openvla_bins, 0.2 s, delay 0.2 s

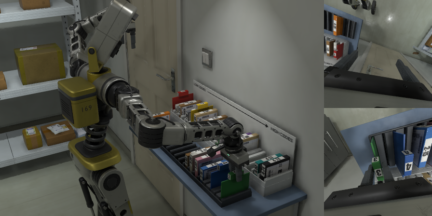R 274 250 1428, 16 87 47, -45 -36 82, 25. L -185 -346 2086, 3 91 41, -56 -33 76, 110. Base. Camera 941, -3 -91 -41

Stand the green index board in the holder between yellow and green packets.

128 128 128 128 128 128 0 128 128 128 128 128 128 255 128 128 128
